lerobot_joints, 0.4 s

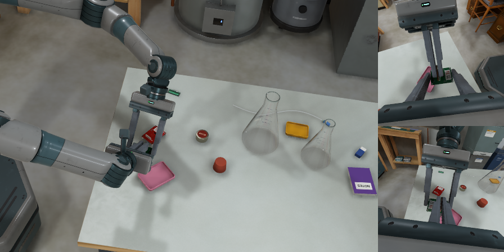R joints 100 8 -146 58 -152 -49 69, 762 50 121, 0 83 -56, 100 0 0, 6. L joints 76 25 -76 63 105 -70 -58, 755 57 99, 0 -60 -80, -100 0 0, 69. Torso joints 646. Camera 1098 -900 1369, -14 65 -75, 95 30 9
{"right_j1.pos": 99.9, "right_j2.pos": 8.2, "right_j3.pos": -145.7, "right_j4.pos": 57.5, "right_j5.pos": -152.1, "right_j6.pos": -49.1, "right_j7.pos": 69.2, "right_grip.pos": 4, "left_j1.pos": 75.9, "left_j2.pos": 24.5, "left_j3.pos": -75.8, "left_j4.pos": 63.4, "left_j5.pos": 105.2, "left_j6.pos": -70.1, "left_j7.pos": -58.0, "left_grip.pos": 54, "t1.pos": 646.2}

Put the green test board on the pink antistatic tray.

{"right_j1.pos": 99.0, "right_j2.pos": 7.9, "right_j3.pos": -145.7, "right_j4.pos": 56.8, "right_j5.pos": -152.2, "right_j6.pos": -49.1, "right_j7.pos": 68.9, "right_grip.pos": 0, "left_j1.pos": 75.9, "left_j2.pos": 24.6, "left_j3.pos": -75.7, "left_j4.pos": 63.6, "left_j5.pos": 105.2, "left_j6.pos": -70.0, "left_j7.pos": -58.0, "left_grip.pos": 46, "t1.pos": 646.3}
